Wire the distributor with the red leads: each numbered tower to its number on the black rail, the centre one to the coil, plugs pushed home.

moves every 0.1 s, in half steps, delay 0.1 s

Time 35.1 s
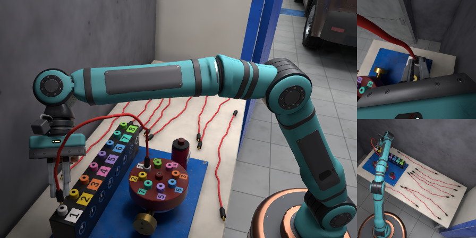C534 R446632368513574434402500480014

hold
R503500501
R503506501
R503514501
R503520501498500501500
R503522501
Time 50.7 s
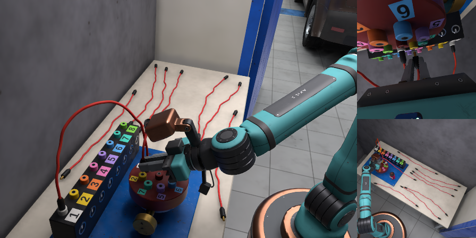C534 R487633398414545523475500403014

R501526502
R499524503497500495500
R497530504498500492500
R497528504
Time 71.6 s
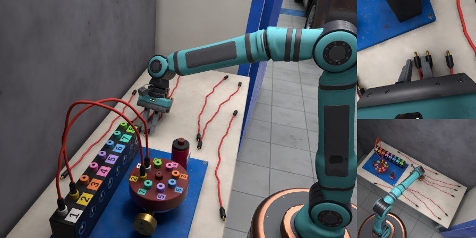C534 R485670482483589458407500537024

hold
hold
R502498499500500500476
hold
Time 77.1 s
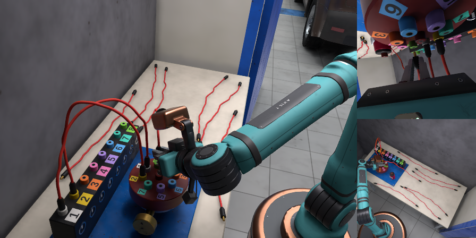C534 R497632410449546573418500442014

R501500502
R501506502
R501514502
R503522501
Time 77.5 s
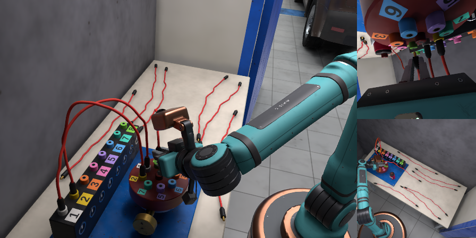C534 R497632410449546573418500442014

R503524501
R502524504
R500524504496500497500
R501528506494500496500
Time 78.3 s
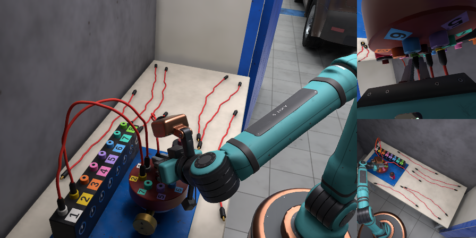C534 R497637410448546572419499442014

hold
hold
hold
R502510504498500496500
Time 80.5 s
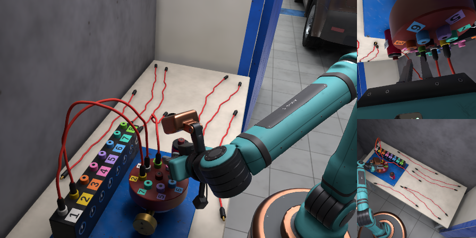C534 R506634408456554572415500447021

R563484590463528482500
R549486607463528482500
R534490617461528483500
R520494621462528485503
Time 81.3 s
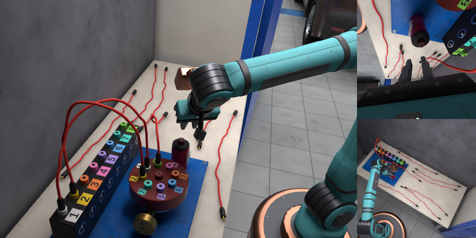C534 R517631443489587548403500477024

R470508612460528495500
R462510609461528497503
R454514604461528497500
R450516599460528499500
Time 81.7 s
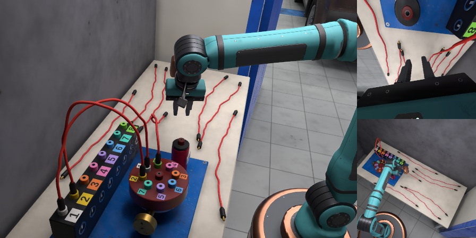C534 R511633461498596527400500493027

R443520594458526500500
R437524590459526502500
R430530585458526505500
R424536581459526506500
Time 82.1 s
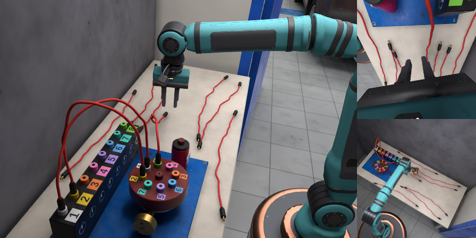C534 R501637477501600503400500508027

R419542576460526508500
R415548572460526508500
R411554565460526510500
R410560558463526511500
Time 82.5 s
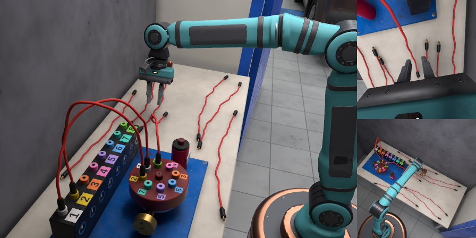C534 R487645490495598479403500523027

R419562548468522511500
R430562538472518511500
R450556524480512510500
R467544514487508506500
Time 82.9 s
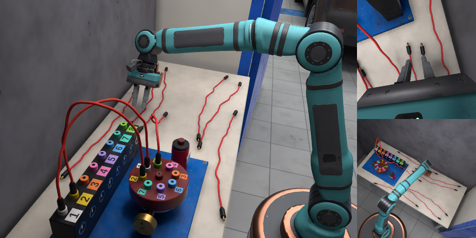C534 R474655498486591462406501535027

R482528504493506503500
R491514500
R497506499
R500500500501500502500
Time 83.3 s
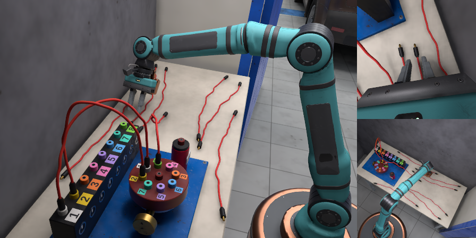C534 R470661499483589458408501538027

R502498499
hold
hold
hold
hold
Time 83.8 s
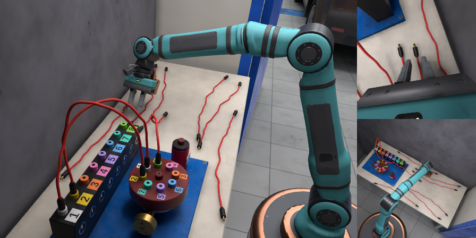C534 R470661500483589458408500538027

R502496495
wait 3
R501498497
hold
hold
R500500496
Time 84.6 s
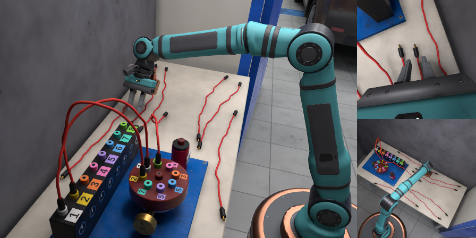C534 R470661499483589458408500538027

R498504492
R495516480
R491528471500500500497
R488536466
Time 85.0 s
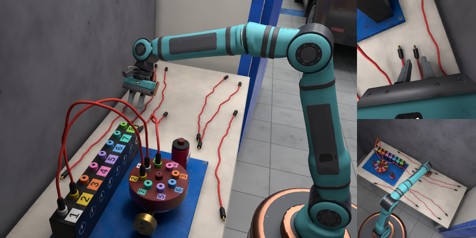C534 R469663498483589458408500538027

R490540469
R494536478
R498530486
R498518492
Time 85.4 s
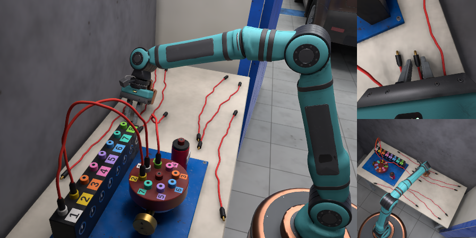C534 R468669493483589458408500538024

R500508496
hold
hold
R502498499500500500476
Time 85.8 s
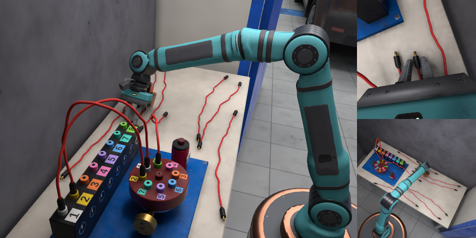C534 R467671493483589458408500538024

hold
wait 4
R501494497
R501490497
R505474497504498498500
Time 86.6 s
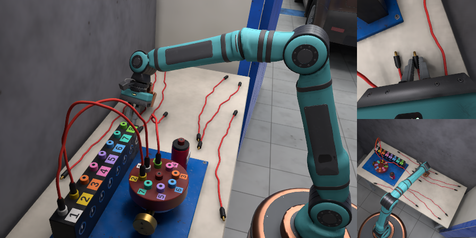C534 R467671493483589458408500538014

R512456497508496498500
R523432491513492496500
R534412488519490493500
R549400481524486491500
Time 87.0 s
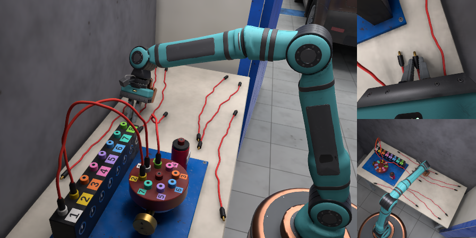C534 R469666492485591461407500536014

R562396477531482490500
R573400467537478489500
R579406457540476490500
R582416449540476490500
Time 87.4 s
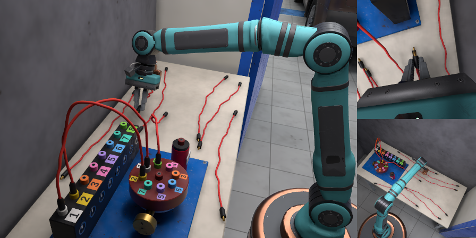C534 R478649489493597475404500527014

R581426443540476492500
R581434437543476493500
R578442432544476494500
R575450426542478495500
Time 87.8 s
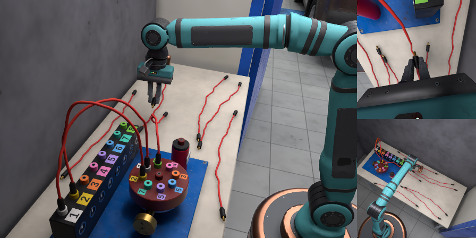C534 R491636480499600498401500513014

R571456422543478497500
R565464418544478499500
R560468413543478502500
R556474409543480502500
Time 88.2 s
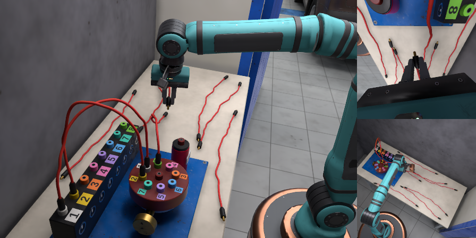C534 R503629467500597524400500500014

R553478406543480502500
R545484401544480503500
R540488399543480506500
R531496394543480506500
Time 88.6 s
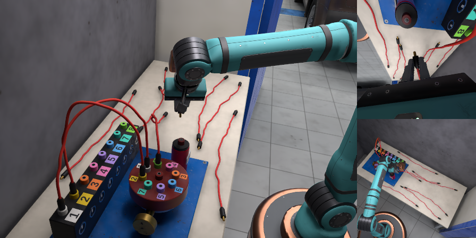C534 R512625452494588547401500488014

R526500392542482509500
R515506388542482509500
R505510386543482511500
R490514387543484511500
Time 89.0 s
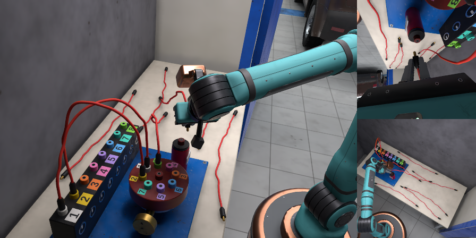C534 R516625434484573567403500477014

R477518391541486511500
R461520405534488510500
R453520425527490509500
R452516450519492507500
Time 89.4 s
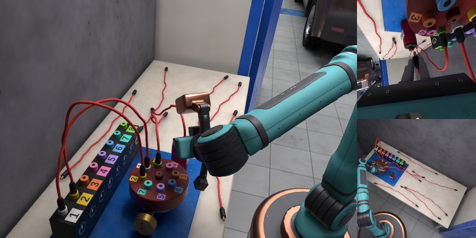C534 R513628415474554580405500469014

R459512471512496506500
R472506487
R485502496
hold
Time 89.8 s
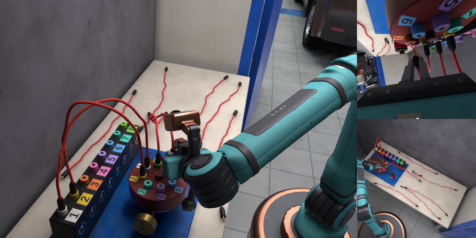C534 R506631408470546584406500466014

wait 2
R503498501
hold
R504498503
R503498505
hold
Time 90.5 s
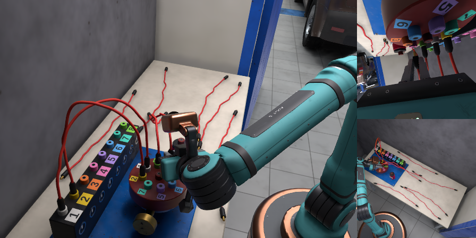C534 R505631408469546584406500466014

hold
hold
R503502501
R503506501
R503516501
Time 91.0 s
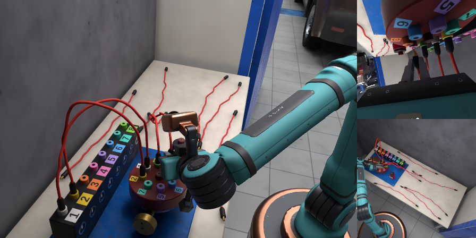C534 R505632408469546584406500466014

R501520502
R502524504
R502524504
R502526504497500499500
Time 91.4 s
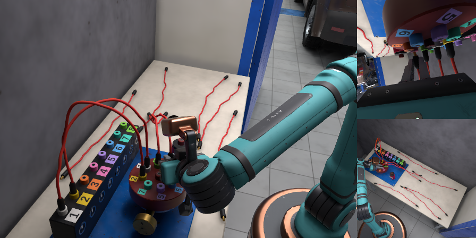C534 R505635408469545584406500466014

R501528506494500496500
R501528506491500495500
R501524506
hold
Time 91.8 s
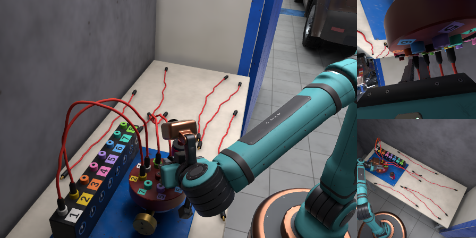C534 R505637408469546583406499465014

R501526506
hold
hold
R502512504496500497500
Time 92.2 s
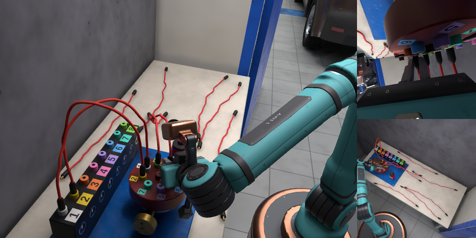C534 R505637408469545583406499465014

R503500501502500499500
R503496501
hold
hold
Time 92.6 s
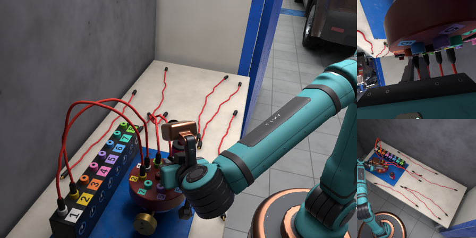C534 R505637408469545584406500465014

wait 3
R503494501
hold
hold
R503494501500500500510
R503494501500500500507
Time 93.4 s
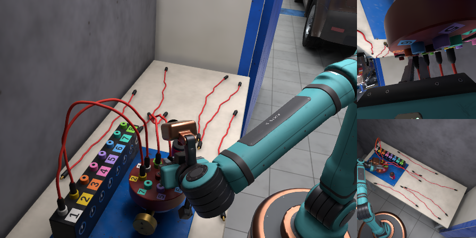C534 R505637408469545584406500465014

hold
hold
R503498501
R504496498
R510494489498502501500
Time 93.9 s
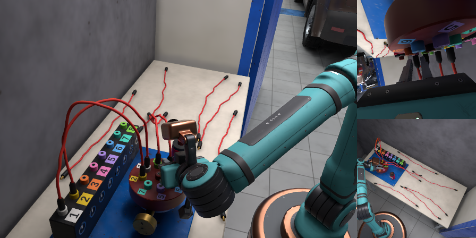C534 R505637408469545584406500465021

R519488475496502500500
R536486465489504496500
R556486460481508493500
R574492473472512491500
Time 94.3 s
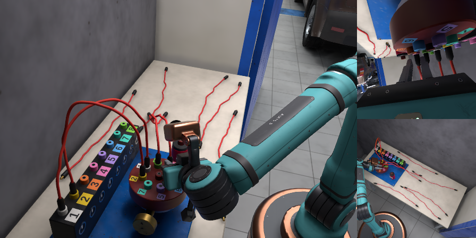C534 R507636404470547583406500466021

R581502494464514489500
R582514523459516489500
R574524549456518488500
R565530566455518489500
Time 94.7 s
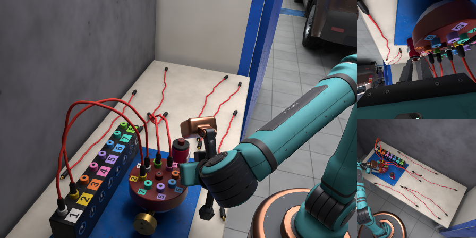C534 R520636402479563575404500473021

R555530578453518489500
R545530585452518492503
R537530591453518494500
R529528593453518494500
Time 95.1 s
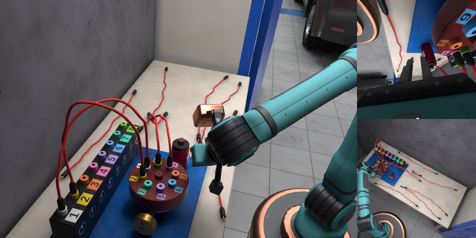C534 R529641414490582557401500483024

R523528595454518496500
R517524596454518497500
R513524596454518497500
R510522595453518500503
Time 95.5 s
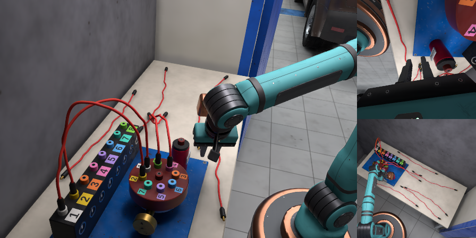C534 R533647430498594533400500494024

R506522595453518500500
R503520594454518502500
R500520593455518504500
R499518591454518506500
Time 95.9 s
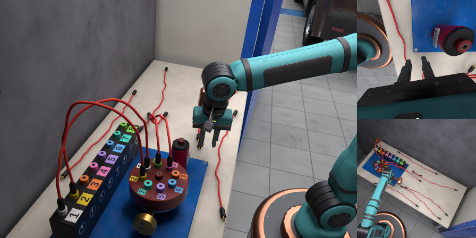C534 R534651446501600506400500504027

R499516591454518506500
R499518589454516506500
R499520587457516507500
R500524580461516507500
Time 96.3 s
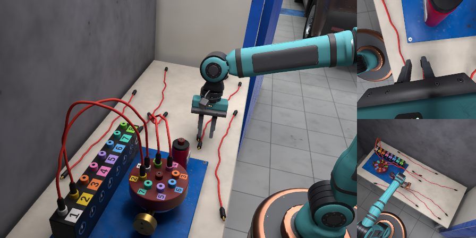C534 R534654461497598479401500515027

R502526568466514507500
R501524548474510506500
R501518530485506505500
R502512514
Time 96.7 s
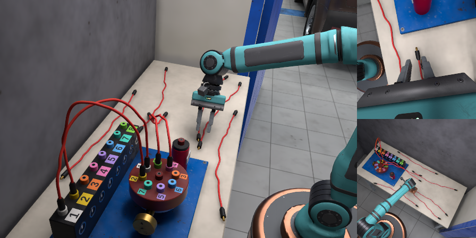C534 R534659473490591459403500523027

R503504505498502501500
hold
hold
hold
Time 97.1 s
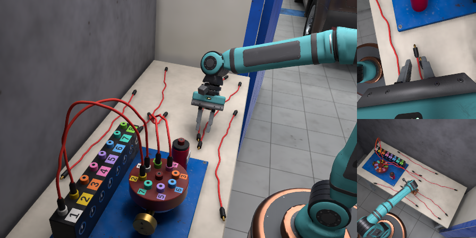C534 R534660475489589456403500524027

hold
R501500497
R500500496
hold
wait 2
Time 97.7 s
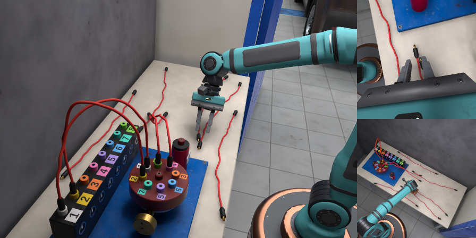C534 R533661474489589456403500524027

R503500496
R500506491
R498518481
R495528471500500500497
R493538468
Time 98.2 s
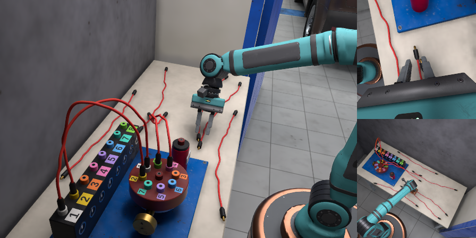C534 R533663473489589456403500524027

R494540469
R496538478
R498530486
R499518494
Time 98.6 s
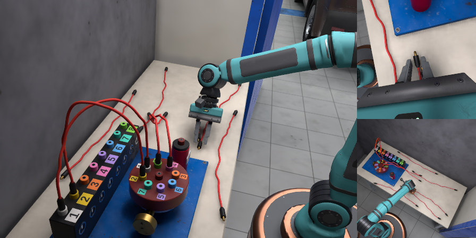C534 R532669468489589456403500524024

hold
R502502499
hold
R502498499500500500476
